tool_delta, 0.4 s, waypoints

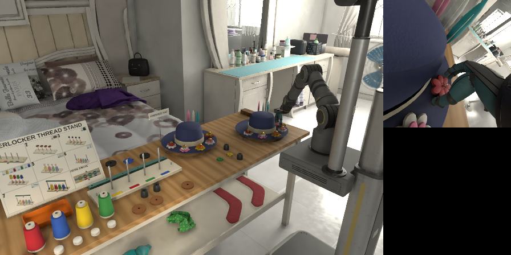R 549 741 1726, 0 100 0, -3 0 100, 60, tips 13 3 105, 20 76 105, 5 76 105. Base. Camera 784, -1 40 92, 100 2 0

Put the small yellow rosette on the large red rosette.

R502498463500500501501t500501500i500498500m500498500
